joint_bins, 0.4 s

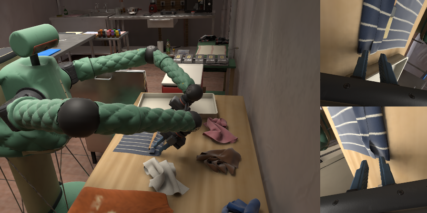R joints -66 142 51 98 143 -93 -41, 672 -210 44, -70 7 -71, 70 -7 -71, 22. L joints 96 29 -102 91 -50 104 -33, 699 66 43, -66 7 -75, -74 7 67, 22. Torso joints 508. Base. Camera 799 -1165 746, -10 88 -46, 99 9 -4

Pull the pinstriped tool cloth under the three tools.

127 127 127 132 126 132 129 52 128 133 128 139 118 118 131 52 128 128 128 128
